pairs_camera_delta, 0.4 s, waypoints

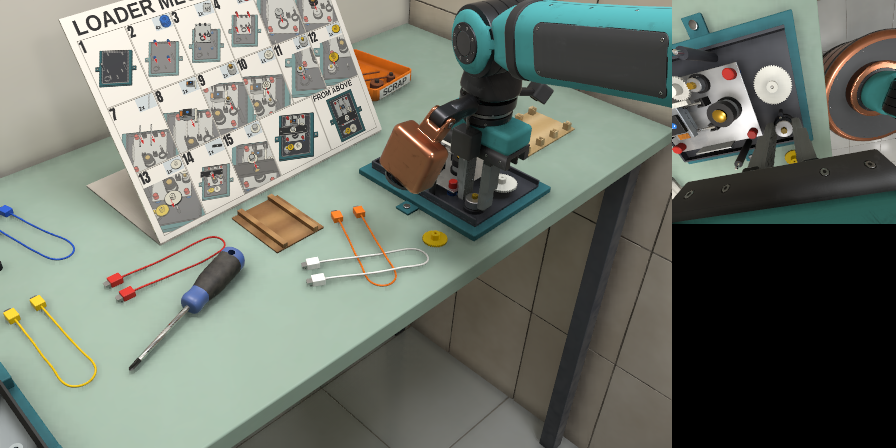R 187 -40 999, 0 80 61, 67 45 -59, 23. Base. Camera 1460, 0 -80 -61

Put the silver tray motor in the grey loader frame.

position x=+0 y=+4 z=+3 rotation rx=+0.1 ry=+0.0 rz=+0.0 grip=-22 | base forward=+0 left=+0 turn_left=+0.0
